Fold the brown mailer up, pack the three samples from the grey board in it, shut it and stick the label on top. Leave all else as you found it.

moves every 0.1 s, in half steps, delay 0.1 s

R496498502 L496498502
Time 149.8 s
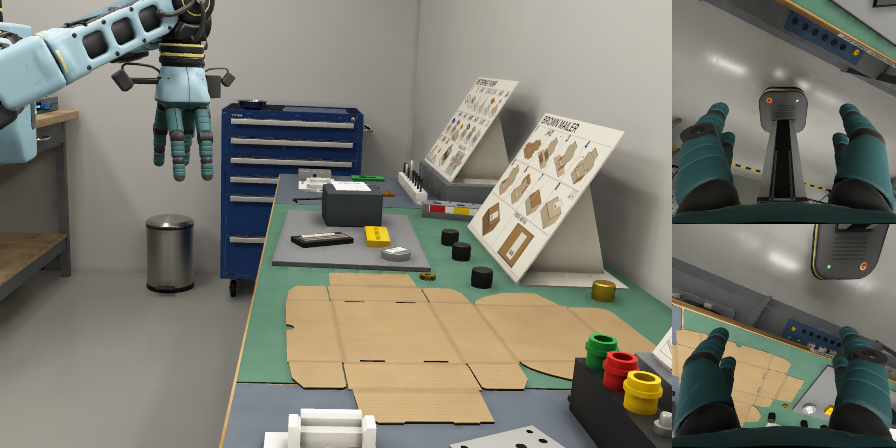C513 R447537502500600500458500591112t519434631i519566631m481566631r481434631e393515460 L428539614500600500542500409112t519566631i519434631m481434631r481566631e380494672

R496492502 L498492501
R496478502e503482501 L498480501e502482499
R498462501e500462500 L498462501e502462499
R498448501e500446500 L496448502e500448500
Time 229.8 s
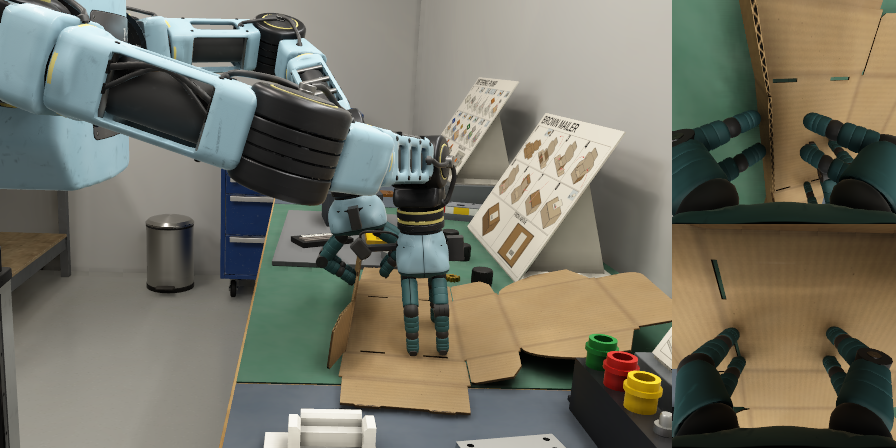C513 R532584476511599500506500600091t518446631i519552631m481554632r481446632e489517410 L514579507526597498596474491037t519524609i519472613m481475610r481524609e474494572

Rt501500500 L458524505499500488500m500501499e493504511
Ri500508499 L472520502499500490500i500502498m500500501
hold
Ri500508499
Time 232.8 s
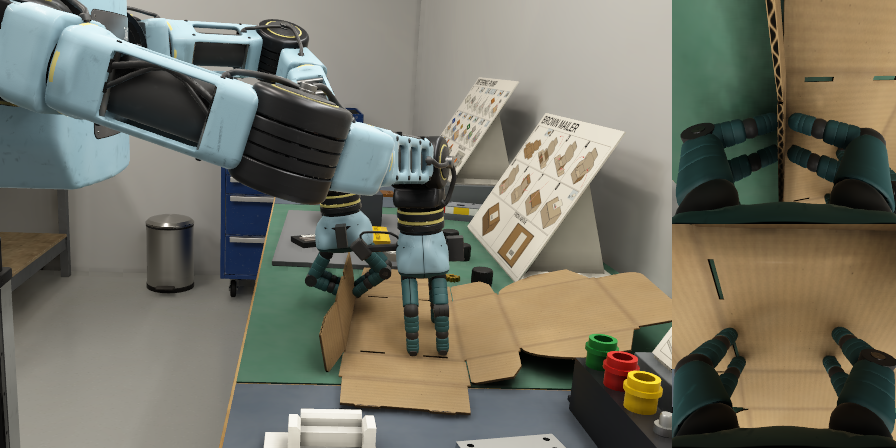C513 R532584476511599499507500600098t518444630i519558630m481554632r481446632e489517411 L509586506516599498598483491005t519511608i519490608m481490607r481511607e475497570

R504458494t500506502i500489503 L500500500502500504500t500495500i500499501m500499501r500496501
R513436489t500501500i500495501 L498498500502500504500t500500499i500498500r500495500
R519424483t500497499i500503499 L494500500t500496496i500507495m500507495r500494495
R528414476500502500500t500496499i500505498 L488500495500498502500t500491492i500516487m500516487r500488489
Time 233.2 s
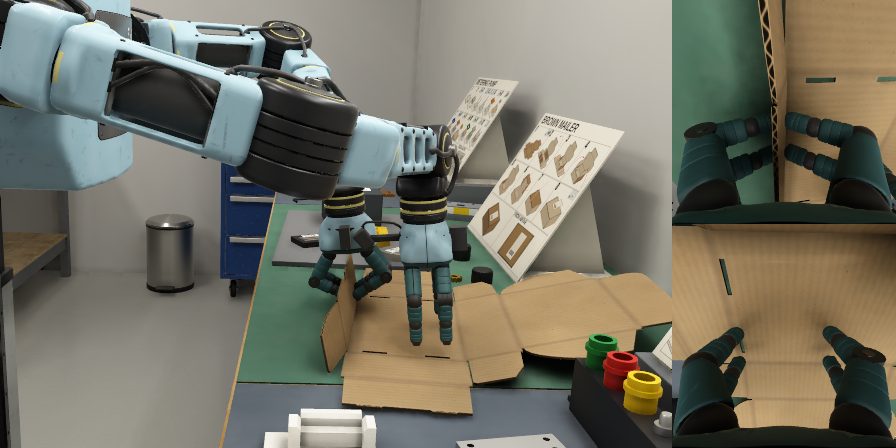C513 R534578475511599498507501600083t518450632i519549633m481554632r481446632e490514409 L509586506514599499599486491001t519507609i519490609m481490609r481507609e475497570

R534410473i500505498 L481500490500494502500t500487488i500521480m500521481r500483481
R536408471502504500500e507454492 L471500486500490502500i500519482r500483482
R534418473 L465500483500488500500t500488490m500518483
R520444481t500499500 L461500481500486500500r500483483
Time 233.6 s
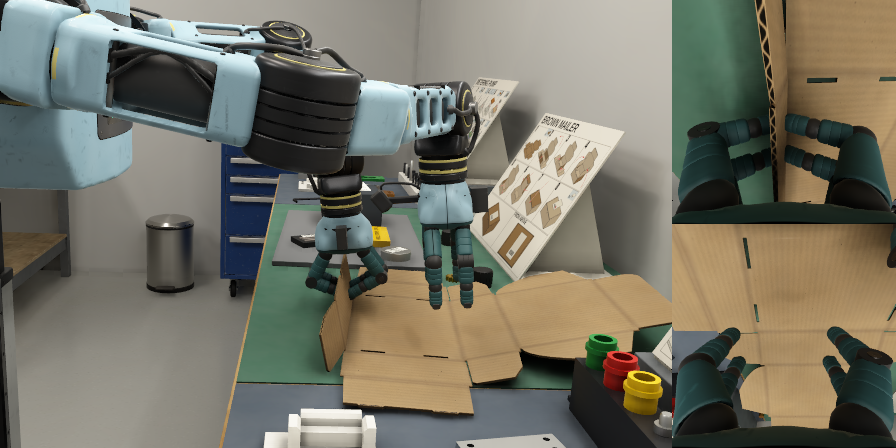C513 R539564471511599499508500600092t518446631i519554631m481554632r481446632e491507407 L507586505513599499599487494000t519506607i519493608m481493608r481506607e475497569

L459500481500486500500
L459500483500486500500e505498490
L463500483500486500500e507498487
R498500500 L467500485500488500500
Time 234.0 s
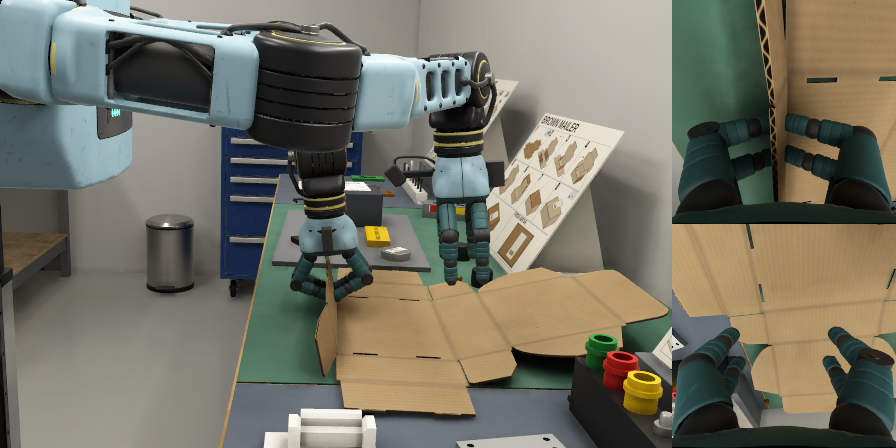C513 R541558469511599499509500600093t518446631i519554631m481554632r481446632e491505407 L501586502513599500599487501000t519506607i519493608m481493608r481506607e476497568

L475500488t500493495i500512491m500512491r500489491
L483502493500496500500t500499499i500502498m500502498r500498498
Lt500502500i500498500m500498500r500502500
Lt500504500i500496500m500496500r500503500
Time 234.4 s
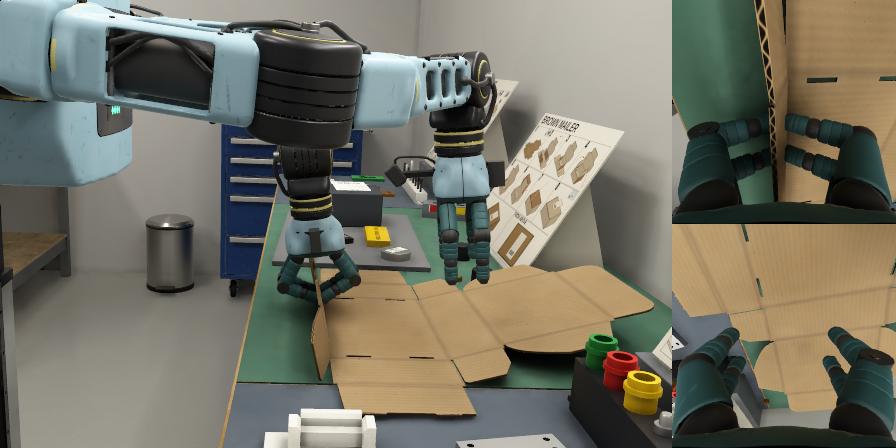C513 R541558469511599499509500600093t518445631i519554631m481554632r481446632e491505407 L497586500513599501599487506000t519507608i519492608m481492608r481507608e477497567

Lt500508500i500493500m500493500r500508500
Lt500517502i500481501m500481501r500520501
L498498500t500516503i500484502m500484502r500517502
Li500489501r500511502
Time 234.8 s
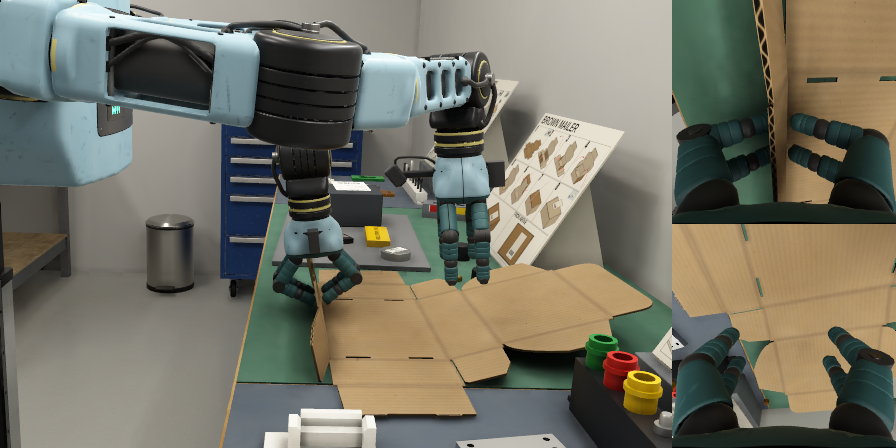C513 R541558469511599499509500600093t518445631i519554631m481554632r481446632e491505407 L497586500513599501599487507015t519516608i519484609m481484609r481515609e477497567

Lt500504501i500496501m500496501
hold
hold
hold
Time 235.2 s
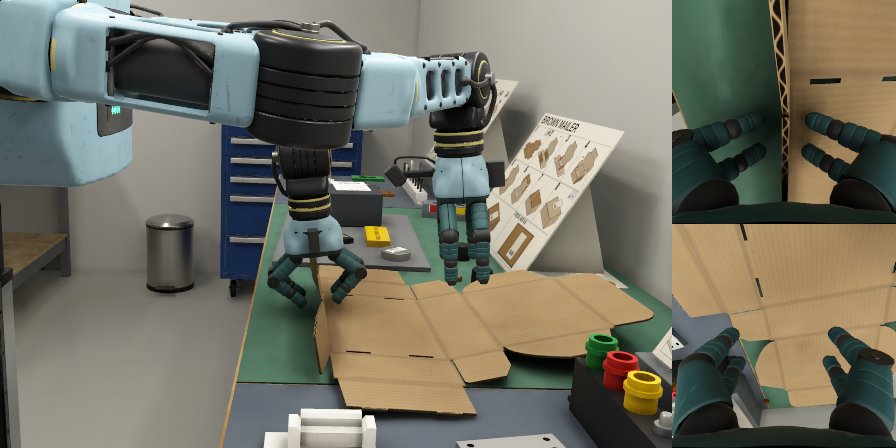C513 R541558469511599499509500600093t518445631i519554631m481554632r481446632e491505407 L497586500513599501599487507036t519526610i519474611m481474610r481526610e477497567

hold
hold
L496490500
L492468499
L488444499500500498500t500502501i500499501m500499501r500502501
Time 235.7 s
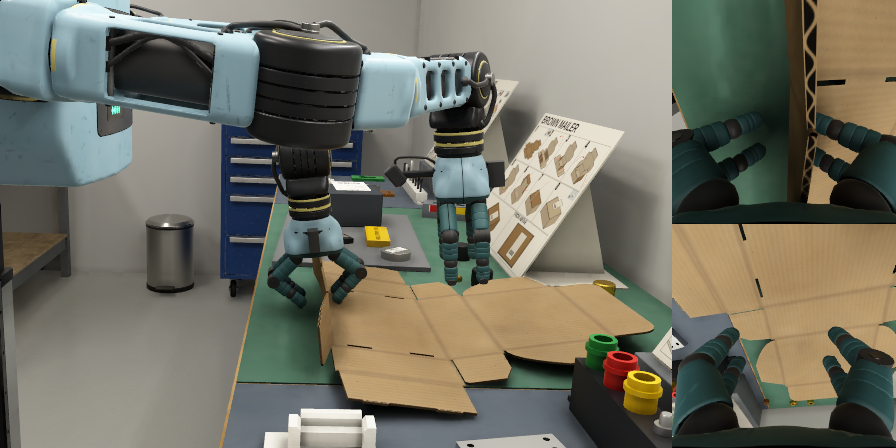C513 R541559469511599499509500600093t518445631i519554631m481554632r481446632e491505407 L497585500513599501599487507036t519526610i519474611m481474610r481526610e476497567

L486428499500500496500
L484424499t500503502i500498502m500498502r500503502
L486424501500500502500t500502502m500498502r500502502
L490426503499500508500t500510508i500490508m500490508r500510508
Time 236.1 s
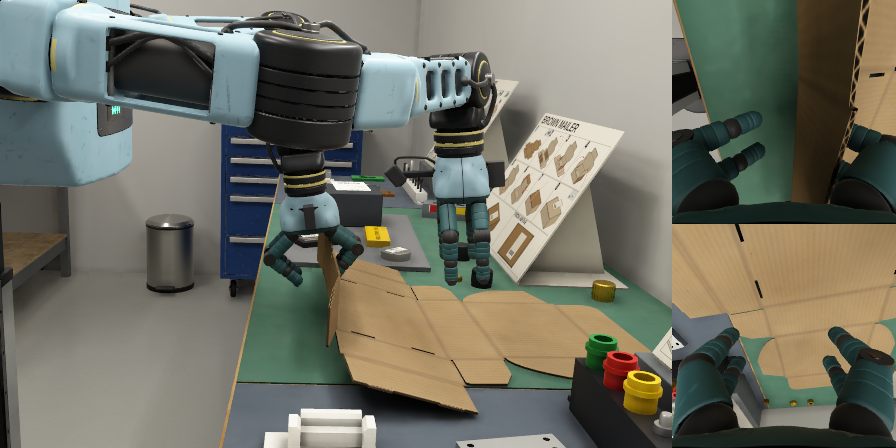C513 R541558469511599499509500600093t518445631i519554631m481554632r481446632e491505407 L495575500515599501599485507039t519528612i519472612m481472612r481528612e475491570

L495430508498500520500
L499434510500500530500t500508508i500490510m500490510r500510510
L501438512499500538500t500506510i500492511m500491511r500509511
L501446510497500538500i500494509m500494509r500506509
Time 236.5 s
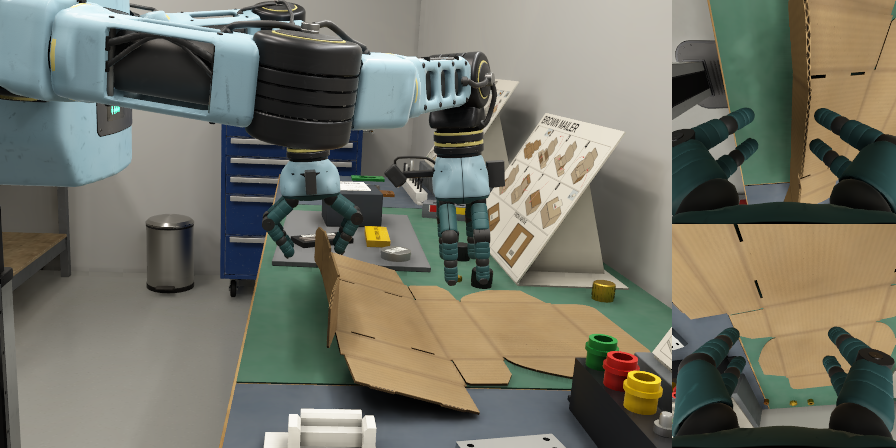C513 R541558469511599499509500600093t518445631i519554631m481554632r481446632e491505407 L494564501504600500600496507060t519538621i519462622m481462621r481538621e473487572

L499462508t500504506
L498480504499500514500t500502502e498494500
L498492502500500506500e500494494
hold
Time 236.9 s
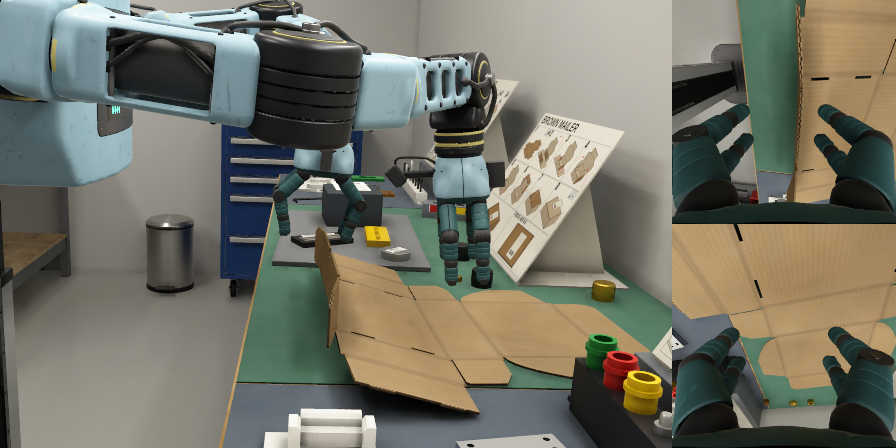C513 R541559469511599499509500600093t518445631i519554631m481554632r481446632e491505407 L494558503491600499599509507070t519543629i519457629m481457628r481543628e472487573

hold
hold
hold
R502500502500502498500
R512502505503504492500
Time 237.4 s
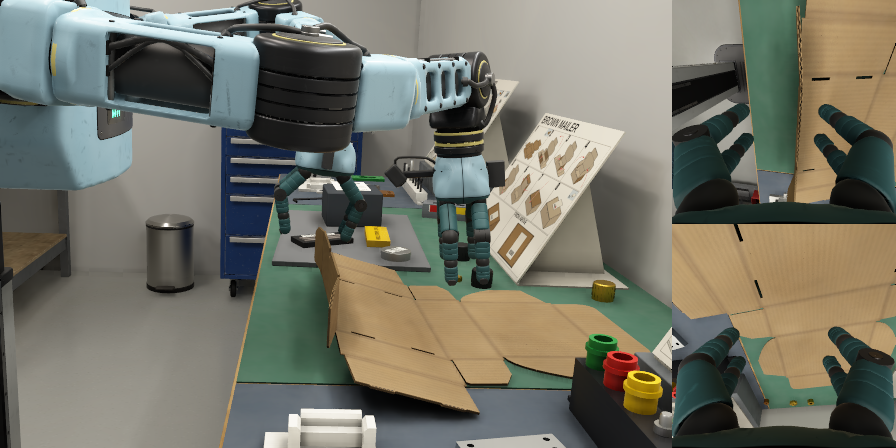C513 R541558469511599499509500600093t518445631i519554631m481554632r481446632e491506407 L494558503489599499599511507070t519543629i519457629m481457629r481543629e472486572

R527508514509506483500
R546512524516510471500
R565512537525514458500
R580506548534516447500
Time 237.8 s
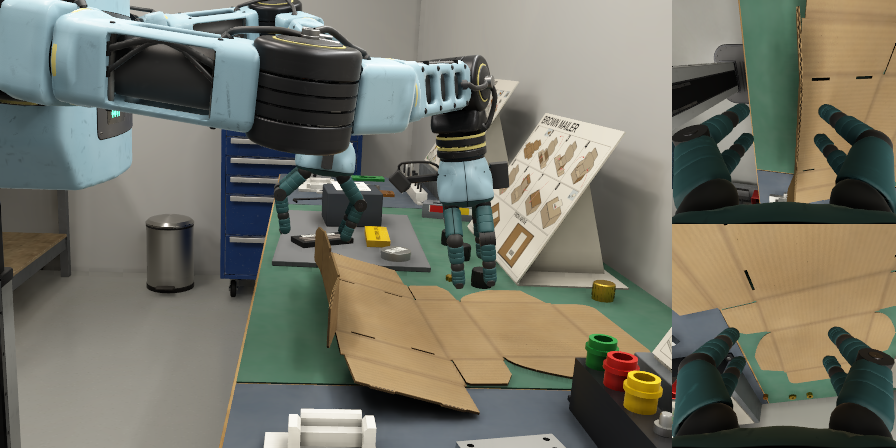C513 R545560471518598502512496599093t518445631i519554631m481554632r481446632e491507407 L494558503489599499599511507070t519543629i519457629m481457629r481543629e472486573

R593494561545514435500
R599476570556512426500
R603450572569510419500
R595420564577508416500
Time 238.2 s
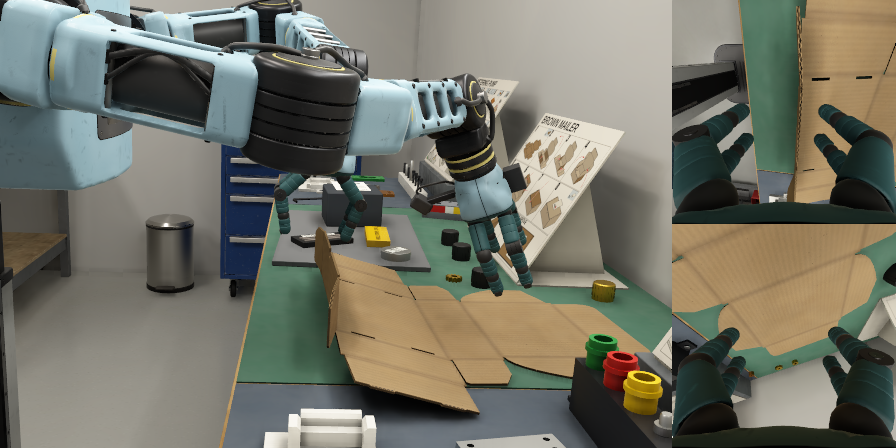C513 R560560480548586519515471595093t518445631i519554631m481554632r481446632e490511407 L494558503489599499599511507070t519543629i519457629m481457629r481543629e472486573

R578392550585502418500e480548470
R553372536588492425500e479540464
R520370528585476436500e479532460
R482386527574458450500e475530456
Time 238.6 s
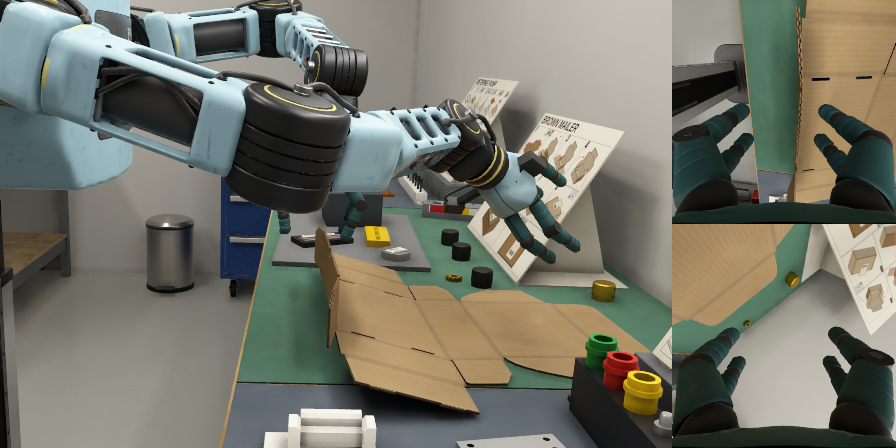C513 R576542491580537548493427568093t518445631i519554631m481554632r481446632e487519401 L494558503489599499599511507070t519543629i519457629m481457629r481543629e472486573

R448418524559442464500e475530458
R425456516540432481500
R416498499518432499500e473522456
R424534476499442518500e473516456
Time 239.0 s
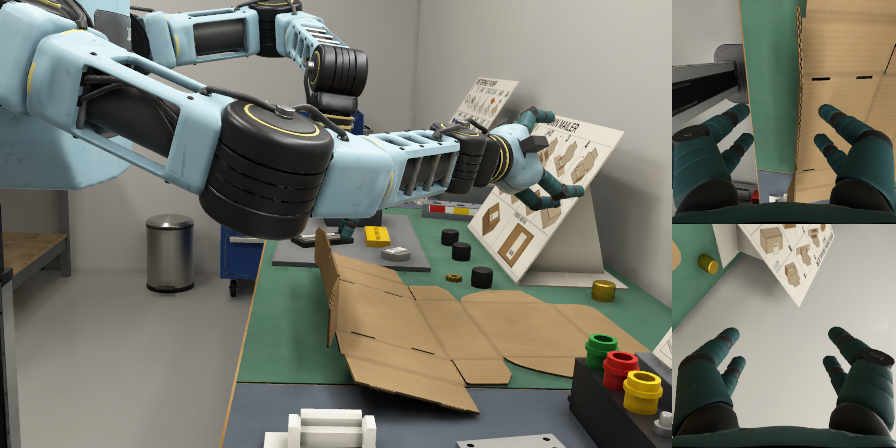C513 R571528494569505572465415539093t518445631i519554631m481554632r481446632e484521395 L494558503489599499599511507070t519543629i519457629m481457629r481543629e472486573

R438568449479456532500e475508456
R456596426464472545500e471506456
R471610403454488551500e475502460
R487616387448504552500e477500464
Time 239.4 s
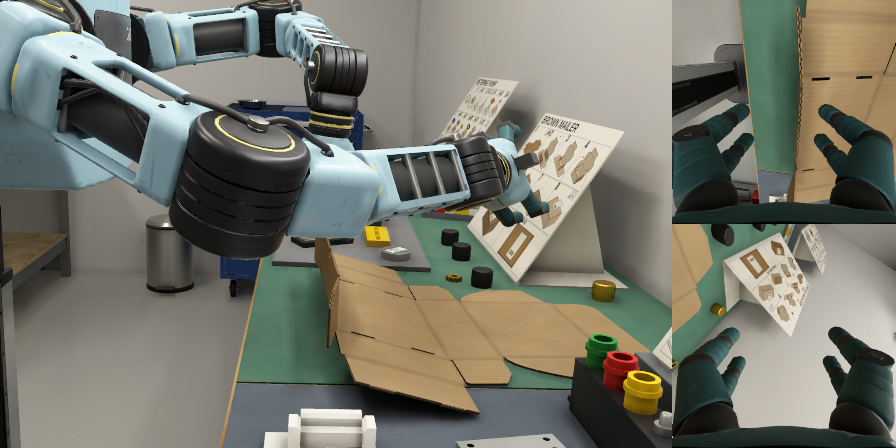C513 R560536489545515588466412533093t518445631i519554631m481554632r481446632e480523388 L494558502489599499599511507070t519543629i519457629m481457629r481543629e472486573

R500610374446518550500e479498466
R506600368448530546500e482496471
R512584371453536538500e484496475
R513566383459538531500e487496481
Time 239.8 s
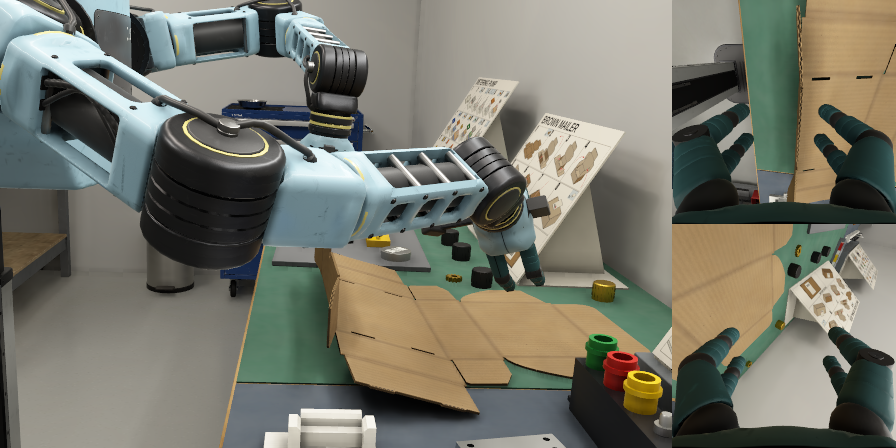C513 R559556468541553574496420560093t518445631i519554631m481554632r481446632e475523380 L494558502489599499599511507070t519543629i519457629m481457629r481543629e472486573

R512548401466534521500e491496487
R508532424475526516500e495496492
R504518452483518509500e496498496
hold
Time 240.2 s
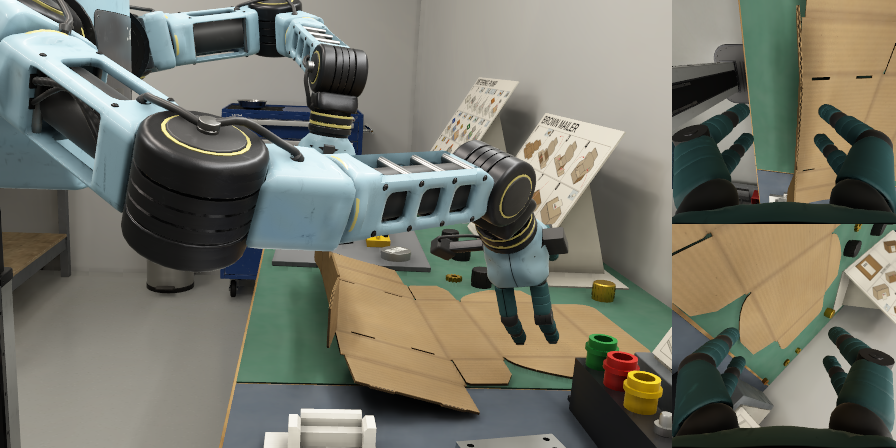C513 R561565452544570556516432572093t518445631i519554631m481554632r481446632e473522378 L494558502489599499599511507070t519543629i519457629m481457629r481543629e472486573

hold
hold
R498498500
hold
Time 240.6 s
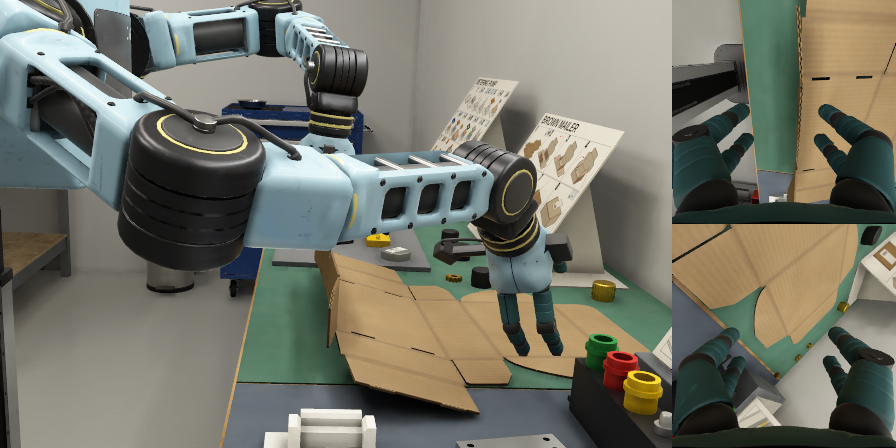C513 R561565450545572553519434573093t518445631i519554631m481554632r481446632e473522378 L494558502489599499599511507070t519543629i519457629m481457629r481543629e472486572

hold
Lt500506501i500495501m500494501r500506501
Lt500522499i500478499m500478499r500522499
R498498502 Lt500539492i500462492m500462492r500538492
Lt500541484i500457484m500457484r500543484
Lt500528486i500468484m500468484r500532484
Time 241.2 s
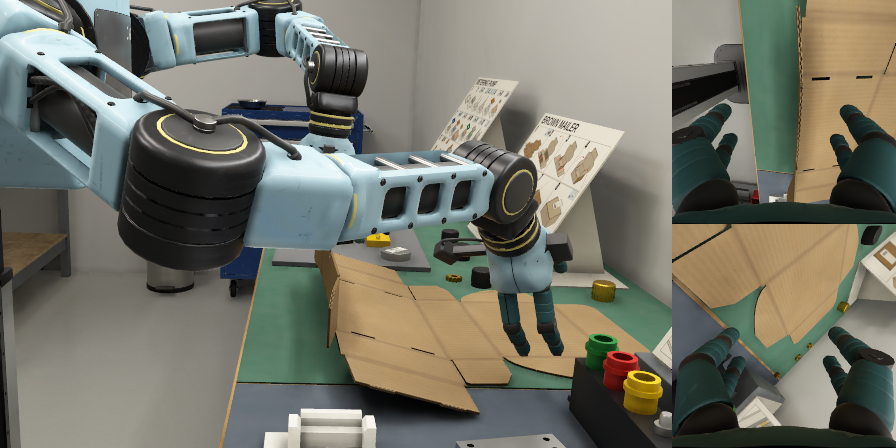C513 R561565450545572553519434573093t518445631i519554631m481554632r481446632e473522378 L494558502489599499599511507112t519580622i519424624m481424624r481576624e472486572

Lt500514491
Lt500506495i500492494
Lt500502498m500495496r500505496
Rt500503499i500496500m500498499r500502499 L498500500t500497502i500503502m500503502r500497502
R504512504500498500500t500511499i500488500m500489499r500511499 L500508496t500494504
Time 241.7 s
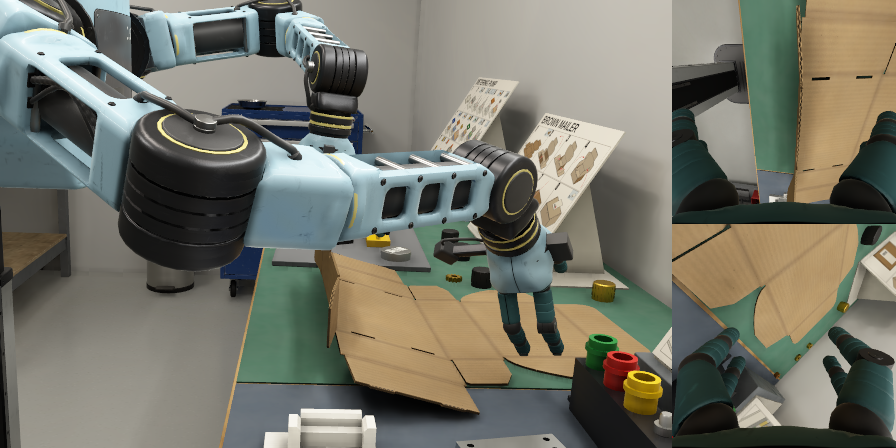C513 R561565451545572553519434573093t518445631i519554631m481554632r481446632e473522378 L494558502489599499599511507112t519594613i519408615m481409615r481591615e472486572

R509526509t500511500i500488500m500489500r500511500 L507520492500498498500t500491506i500506504m500506504r500494504
R513538511500498498500t500513500i500488500m500488500r500512500 L511530489i500506503m500506503r500494503
R515540509t500513500i500488500m500488500r500512500 L515534487t500492505i500509505m500509505r500491505
R513536509t500511500i500488500m500488500r500512500 L515534487t500497501i500503502m500503502r500497502
